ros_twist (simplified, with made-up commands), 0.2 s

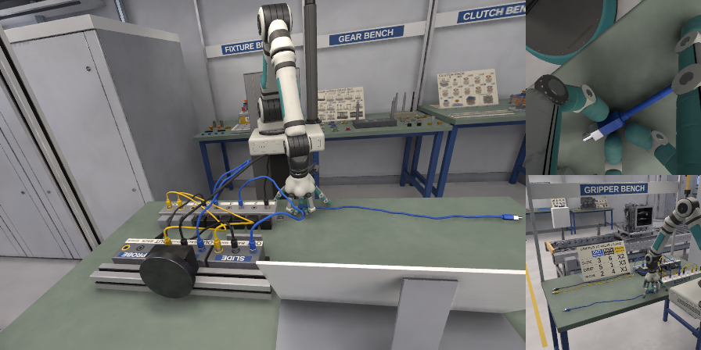R 420 101 3, -15 1 -99, 99 -6 -15, 25, tips 0 -21 133, 96 -31 143, 11 16 132, -12 16 132, -98 -32 140. Base. Camera 1152 87 473, -90 -14 -41, -10 99 -11

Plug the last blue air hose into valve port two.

twist: {linear: {x: 0.000, y: 0.000, z: 0.000}, angular: {x: 0.00, y: 0.00, z: 0.00}}
gripper: {position: 0.027}
thumb: {thumb_x: 0.000, thumb_y: 0.000, thumb_z: 0.000}
index: {index_x: 0.070, index_y: -0.022, index_z: -0.068}
middle: {middle_x: 0.003, middle_y: -0.001, middle_z: 0.005}
ring: {ring_x: 0.000, ring_y: 0.000, ring_z: 0.000}
little: {little_x: -0.030, little_y: -0.007, little_z: -0.025}
cmd_vel: {linear: {x: 0.000, y: 0.000}, angular: {z: 0.00}}
